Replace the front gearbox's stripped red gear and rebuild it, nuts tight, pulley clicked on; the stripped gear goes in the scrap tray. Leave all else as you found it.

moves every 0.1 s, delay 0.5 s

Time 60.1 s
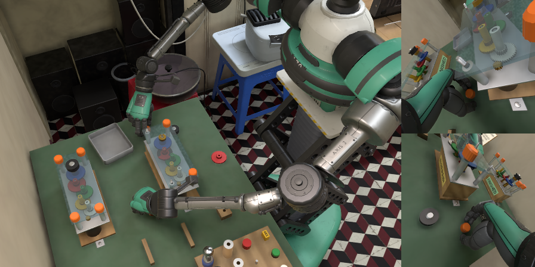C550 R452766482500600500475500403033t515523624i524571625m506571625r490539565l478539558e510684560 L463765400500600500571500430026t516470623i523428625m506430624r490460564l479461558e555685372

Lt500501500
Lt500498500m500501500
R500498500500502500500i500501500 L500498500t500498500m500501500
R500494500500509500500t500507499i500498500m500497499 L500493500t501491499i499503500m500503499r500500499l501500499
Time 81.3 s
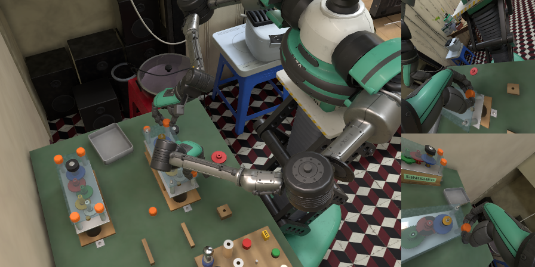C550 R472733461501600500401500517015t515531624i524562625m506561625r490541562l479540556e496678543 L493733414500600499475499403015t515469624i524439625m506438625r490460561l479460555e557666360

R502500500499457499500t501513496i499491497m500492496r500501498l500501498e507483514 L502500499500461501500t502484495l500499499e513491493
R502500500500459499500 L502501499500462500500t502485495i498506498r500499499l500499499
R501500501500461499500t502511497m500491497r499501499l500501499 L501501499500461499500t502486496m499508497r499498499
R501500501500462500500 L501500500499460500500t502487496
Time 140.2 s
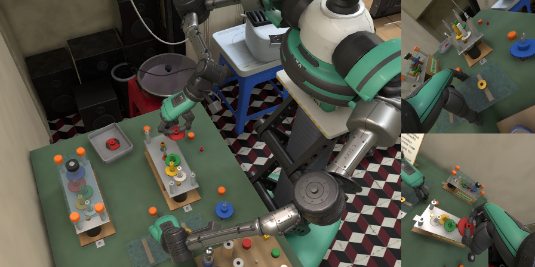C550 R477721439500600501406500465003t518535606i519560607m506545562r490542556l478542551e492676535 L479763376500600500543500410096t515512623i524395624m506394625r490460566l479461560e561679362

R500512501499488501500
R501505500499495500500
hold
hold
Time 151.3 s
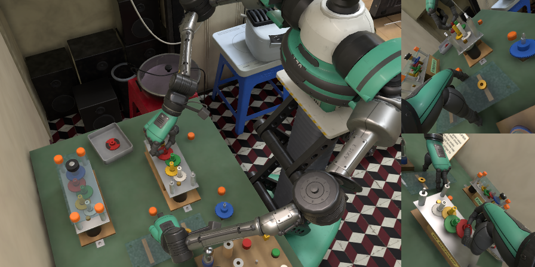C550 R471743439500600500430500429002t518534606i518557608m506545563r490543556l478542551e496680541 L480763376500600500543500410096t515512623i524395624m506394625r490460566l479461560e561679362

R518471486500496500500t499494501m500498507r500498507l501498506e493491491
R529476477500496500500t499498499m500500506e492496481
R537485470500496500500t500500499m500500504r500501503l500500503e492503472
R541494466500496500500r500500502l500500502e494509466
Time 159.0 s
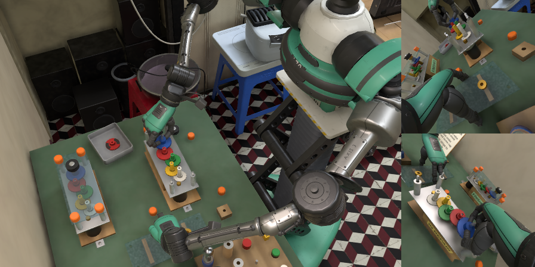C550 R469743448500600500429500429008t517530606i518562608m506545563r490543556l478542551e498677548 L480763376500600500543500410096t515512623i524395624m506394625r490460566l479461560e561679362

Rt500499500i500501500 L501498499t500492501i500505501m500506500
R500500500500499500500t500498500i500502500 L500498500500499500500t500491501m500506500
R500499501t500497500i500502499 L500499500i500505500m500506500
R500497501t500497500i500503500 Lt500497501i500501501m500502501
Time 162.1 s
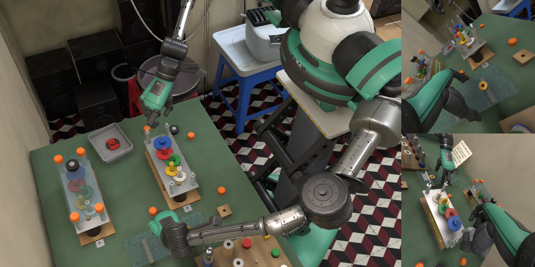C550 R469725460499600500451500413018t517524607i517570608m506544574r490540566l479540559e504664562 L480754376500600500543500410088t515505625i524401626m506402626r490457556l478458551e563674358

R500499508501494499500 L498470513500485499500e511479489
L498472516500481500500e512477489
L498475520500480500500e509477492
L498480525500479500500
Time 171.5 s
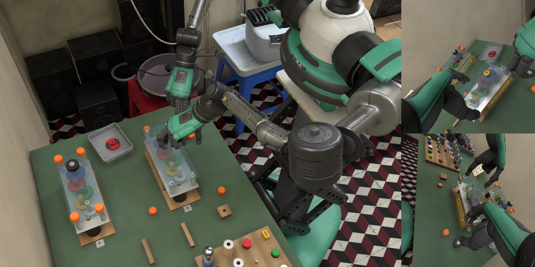C550 R487736475500600500474500403036t515520624i523571625m507570625r490540566l479540559e516659575 L490720429500600500600500503072t515495624i524409627m507407625r490460566l479461560e556643360

R501523499499500500500 L518535492500517499500t500498500i500511500m500506500
R501521499t500499500 L512547494500516500500t500498500i500505500
R500519500 L508554496500510500500t500501500i500501500m500502500e497525499
R500516500 L505555498t500494499i500502499m500503499r500500499l500500499
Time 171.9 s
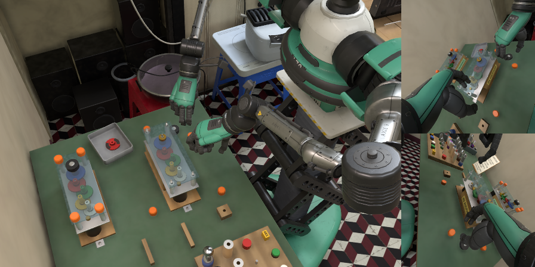C550 R489745475500600500474500403031t515523624i523570625m507570625r490540566l479539560e515662573 L508717421500600500597500478046t515481625i524418626m506423626r490460566l479461560e576640348

R500514500 L503552499t500499500i500502500m500501500r501500500
R500512500 L502548499t500496499i500503499m500503499r500500499
R500509501 L501538500t500502500i500501500m500499500r500500501l501500500
R501506500 L500528500m500499500
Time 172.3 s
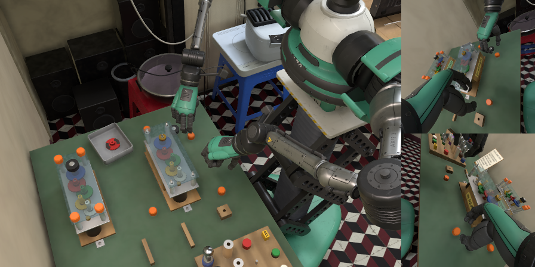C550 R490754475500600500474500403033t515523624i523571626m507571626r490540566l479539560e513666571 L514735418500600499591500458036t515478625i524427626m506428626r490460566l479461560e579649345

L500514500
L500505500
L500500500501500500500
hold
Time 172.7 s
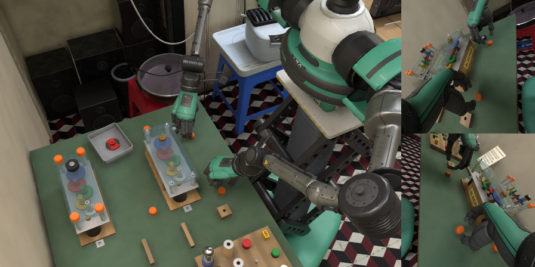C550 R490759475500600500474500403033t515523624i523571626m507571626r490540566l479539560e513669570 L515755418501600499591499457030t515475624i524430625m506430625r490460566l479461559e577662347

hold
R500506500 L500505501
R501513500 L499512501
R502515500 L499514501e495508504
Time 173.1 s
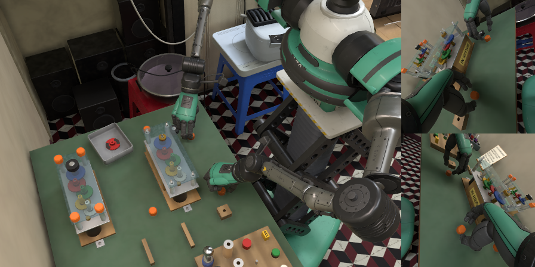C550 R490760475500600500474500403033t515523624i523571626m507571626r490540566l479539560e513669569 L515759418500600500591499458033t515477624i524429625m506429625r490460566l479461559e577665348

R501512500t500503500i500496500m500497500 L500512500t500498500i500502500m500502500
R500507500t500508500i500493500m500494500 L500507499t500492500i500507500m500508500
R500502500500499500500t500505500i500493500 L500502500500499501500t500498500i500501500m500501500r500500499
R500500500t500505500i500494500m500494500 L500500500500498501500t501487497i499505499m500506498r500500498l500500499
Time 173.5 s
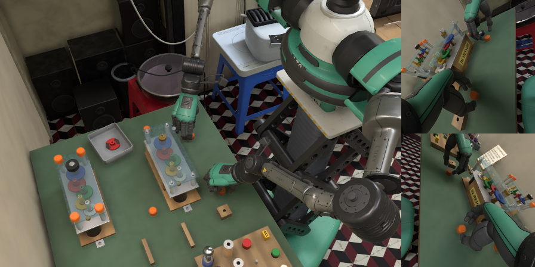C550 R490762475500600500474500403033t515523624i523571626m507571626r490540566l479539560e512671569 L515761418500600500591500457033t515477624i524429625m506429625r490460566l479461559e576667348

R499500500500499500500t500505500m500495500 Lt500498500i500503500m500504500r500500499l500500501
Lt500499501m500504501r500500501l500500501
Rt500505499i500496499m500497499r500500499 L500499500t500498500i500501500m500501500r500500501
R500501500t501515495i499491497m499493496r500500497l500500498 Lt502483494i499506498m499505497r500500498l500500498
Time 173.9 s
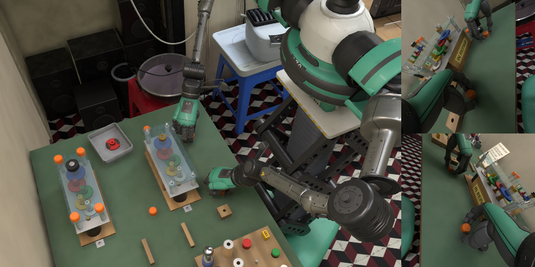C550 R490766475500600500474500403023t515527625i523565626m507566626r490540566l479539560e512672568 L515764418500600500591500458024t515473624i524434625m506434625r490460566l479461559e575669349

Rt501521493i499488496m499490495l501500497 Lt502481493m499506496r500500497l501500497
R500500500500498500500t501515495i499493497m500494497r500500497 L500499500500499500500t501486495r500500497
R500497499500492500500t501515496i499492498m500493498r500500497l501501497e494494497 L500497500500492500500t501485495i499509497m500508497r500500497l501500497
R500494499500486501500t501514496r500500497 L500493500500485500500t501483494i499510497m500509497r500500497
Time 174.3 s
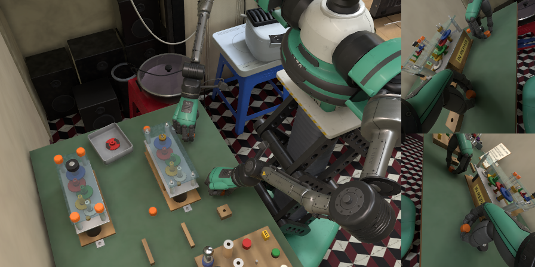C550 R490766475500600500475500403018t516529625i523561626m507562626r490540566l479539560e512672568 L515764418500600500591500459019t515470624i524436625m506436625r490460566l479461560e576669349

R500489500500482501500r500500497l500500498 L500489500500481500500t501480493i498512496m500511496r500500497l500500498
R500486501500481500500t501513496i498493497m500493497r500500497l500500498 L500484500500480500500t501479492i498512496r500500497l500500498
R500483500500481500500t501510497i498494498m500495498l500500498 L500481500500480500500i498513496m500512495l500500498e498502502
R500480500500481500500t501508498i499495498m500496498r500501497l500501498 L499479500500481500500t502478491r500499497l500499498
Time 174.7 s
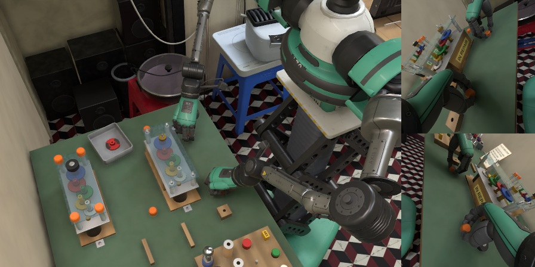C550 R490766475500600500480500402015t515530624i524560625m506561625r490540562l479540556e511671567 L515764418500600500593500463015t516466623i524436625m506436624r490460563l479461557e577670349

R499477499500481500500i499496499l500501498 L498477500499481500500t503475489i498514495m500514494l500499498
R498476499500481500500 L499475500499481500500t503471487i498515494m500515493
R497476498500481500500t501510498r499501499l500501499 L498474500500481500500t503472488i497515495r499499499l500499499
R497476497501482500500 L497474500500480500500m499515494l500499499
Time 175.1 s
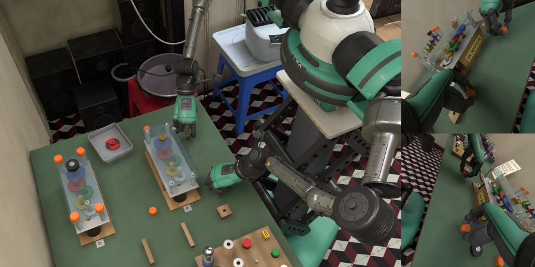C550 R490760475500600500506500400015t515530624i524559625m507561625r490540559l479540554e509668566 L515758418500600500600500490014t515466623i524437625m506437624r490460559l479461554e578673349

R496476496501482500500i499495498r500502499 L496475500500480499500t504474489i497513496m499514494r500499499e485498506
R494476495500481500500t501509498 L495475499500481499500t503475489r500498499l500499499e483496507
R492477494500481500500t501508498m500496499 L493475499499481500500t503477491i498513496m499513495
R491478494501481499500e486497484 L492476499499481500500t503478492i498512496m499512495
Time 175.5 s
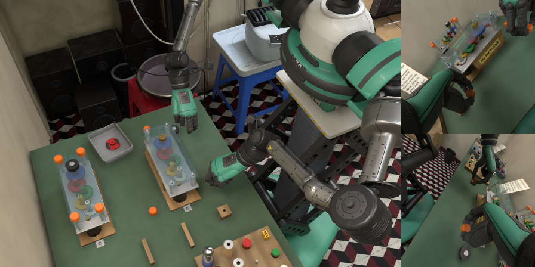C550 R489750474499600500532500405016t515529624i524560626m507561625r490541557l478541552e507666566 L514748418500600500598500518014t515466623i524437624m507437624r490459557l479459552e576673350

R489480492501482500500r499500501 L490477498500481500500t502479492i498511496m499511495
R487482490500482500500 L487479497500481500500t502480492
R486485488500482500500 L484484497500480499500t502481493i499510497m500510496
R484486487501481500500t500508498i499496499 L481487497500480499500
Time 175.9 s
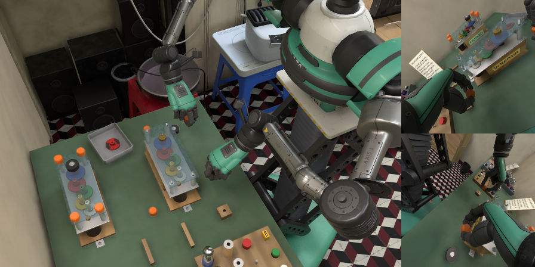C550 R487741472499600500556500417016t515529625i524560625m507561625r490543556l478542551e504665562 L512738418500600500589500545014t515466623i524437625m506437625r490457556l478458551e570672353

R484489487501481500500l501500501 L479492496499481500500
R484491488500482500500t501507498 L478495495499481500500e481501516
R486493489500482500500m499497499 L479498496500481500500e481498516
R489495490500482500500r500500501l500499501 L481499496500481500500e480491516
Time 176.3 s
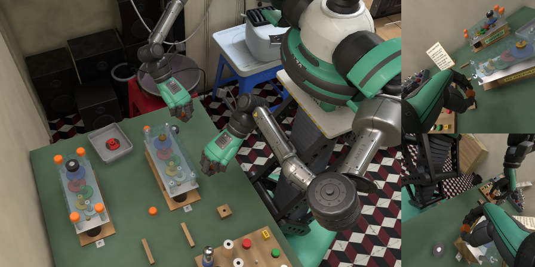C550 R482733468500600500576500435016t515529625i524560625m507561625r490542557l478542551e497665553 L507729417500600500573500568014t515466623i524437625m506437625r490457556l478458551e563673357

R492498493500481501500t500508498m500496498 L485502497499481500500e481486514
R494501495500481501500t501510497i499494498m500495498r500500499l500500499 L490503498499481501500e482484514
R496504497501482500500t501511497 L495505499500481501500e484486514
R498504499501483500500r500501498 L498505500500482500500t502482494e487487512
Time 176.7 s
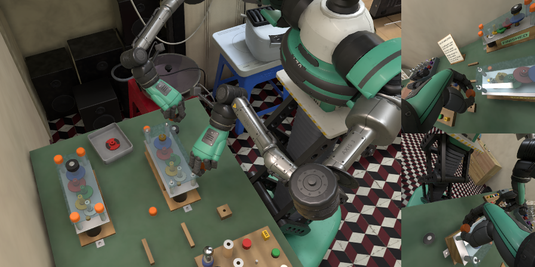C550 R475729463500600500590500457016t516529624i524560626m506561626r489543557l478542552e491666541 L498727415500600500552500586014t515466623i524437625m506437625r490457556l478458551e555673364

R500503500500489501500t501512497i499493498m500494498 L499503500500488500500e492492508
hold
hold
Rm500495498
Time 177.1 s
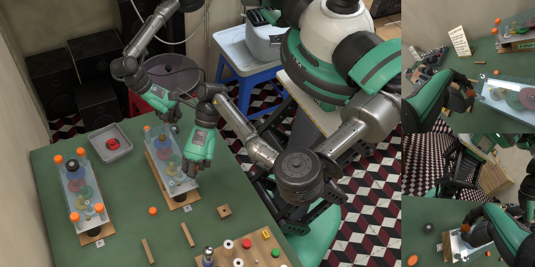C550 R473729461500600500599500483016t516530624i524560625m506561625r490542557l478541552e488666531 L494728414500600500526500596014t515466623i524437625m506437625r490457556l478458551e548668370

R500500500t500511497i499494498 L501500500t502482493i498509497m500509496
R500503500t500510497i499495498m500496498 L500503501e499497500
R500506500t501509498 L500507501e497496502
R500508500 L500508501e497496503
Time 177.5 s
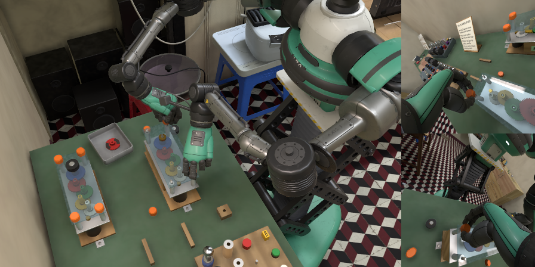C550 R473730461500600500600500493015t516530624i524559626m506561625r490543556l478542551e488666529 L493729414500600500516500599015t515467624i524437625m506437625r490457556l478458551e546666372

R500507500t501511497m499495498 L501507501t503480493i498510497m499510496e498497502
R500504500t501513497i498494499 L500504500t503480492e499497501
Ri498494498 Lm500511495
Ri498493498m500495498
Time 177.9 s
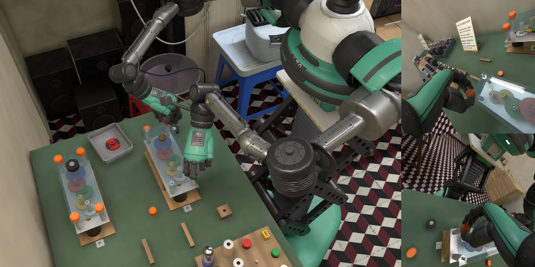C550 R473731461500600500600500493016t515530624i524559625m507561625r490543556l478542551e488667529 L493730414500600500516500599015t515467623i524437625m506437625r490457556l478458551e545665372

Rt501512497i499494498 L500501500
R500501500500504500500t501510497m500496498 L500501500501504499500
R500501500500523500500t501509498i499495499m500496499e503499518 L500501500501523499500
R500501500500544499500m500497499 L500501499501544500500t501479492
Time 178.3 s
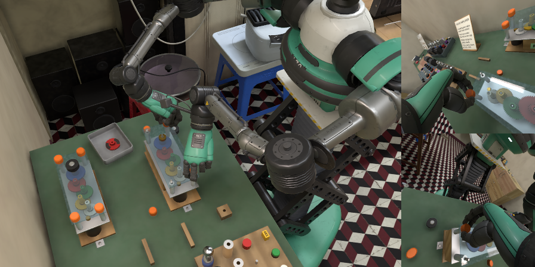C550 R472733461500600500600500493015t515530624i524560626m506561625r490543556l478542551e488667528 L493732414500600500516501599014t516467623i524437625m506437625r490457556l478458551e545664373

R500501501500555499500t501510497 L500500499501555500500e526477466
R499501501499558500500t501509498 L501500499500558500500t502477491
R499501501499557500500t501508498i499496498e521491547 L501500499500558500500e535480467
R500501501499554500500 L501500499501557500500
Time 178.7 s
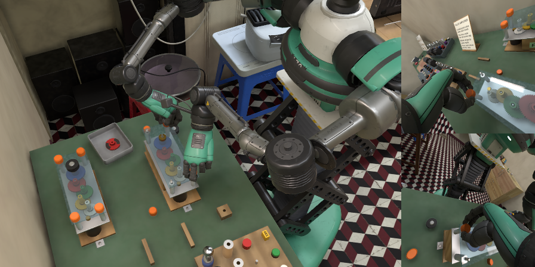C550 R472733461499600500598501481016t515529624i524559626m506561625r490543556l478542551e489667531 L493732414501600500528500596015t516467623i524437625m506438624r490457556l478458551e546662371

R500500502499550499500r500500501 L500501499501554500500t501478492m499510496e534484476
R501500502499547499500t502510497i499494498m500495498 L501501499501551500500
R501501502500543500500t503512497i499492498m500493498 L501501500500546499500e516479491
R501500501500539500500t503513496m500492497r500500499 L501502500501542499500t501480492
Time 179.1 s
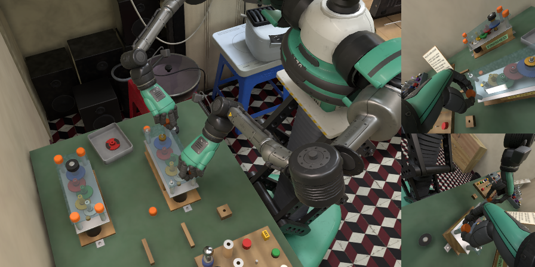C550 R472733461499600501555501417016t515530624i523560626m506561625r490543556l478542551e495665550 L494732414500600499588500547015t516467623i524437625m506438624r490457556l478458551e558654358

R502500501499532500500t503514496i498491497m500491497 L501501500501534500500e496473505
R502500501499526500500t502513497i498491497m500492497 L502501500501526500500
R502500501500523500500t502512497m500493497 L501501500500522500500
R502500501500524499500t503511497i499492497 L501501500500521499500e496502502
